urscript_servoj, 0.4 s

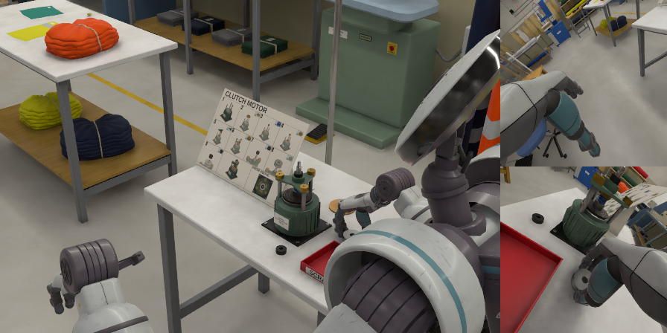R joints 25 23 17 111 29 -80 -7, 621 -455 781, -1 0 -100, 100 0 -1, 50, tips 22 22 153, 34 91 155, 9 92 155. L joints 39 39 11 120 41 -99 11, 635 436 1001, 0 0 -100, -100 0 0, 119, tips 21 13 152, 30 -130 154, 6 -130 154. Torso joints 469. Base. Camera -319 856 1924, 63 -60 -49, -69 -73 0
servoj([0.4334, 0.3983, 0.3011, 1.9356, 0.4983, -1.3998, -0.1171]) # right
rq_move(149) # right
set_thumb([0.022, 0.022, 0.153]) # right
set_index([0.034, 0.091, 0.155]) # right
set_middle([0.009, 0.092, 0.155]) # right
servoj([0.6892, 0.6813, 0.1966, 2.1027, 0.7132, -1.7236, 0.1924]) # left
rq_move(0) # left
set_thumb([0.021, 0.013, 0.152]) # left
set_index([0.030, -0.130, 0.154]) # left
set_middle([0.006, -0.130, 0.154]) # left
set_torso([0.469])
set_base([0.000, 0.000, 0.0000])

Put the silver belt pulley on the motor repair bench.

servoj([0.4332, 0.4012, 0.3009, 1.9351, 0.5059, -1.3996, -0.1238]) # right
rq_move(142) # right
set_thumb([0.022, 0.020, 0.153]) # right
set_index([0.034, 0.094, 0.155]) # right
set_middle([0.009, 0.094, 0.155]) # right
set_base([0.000, 0.000, -0.0003])
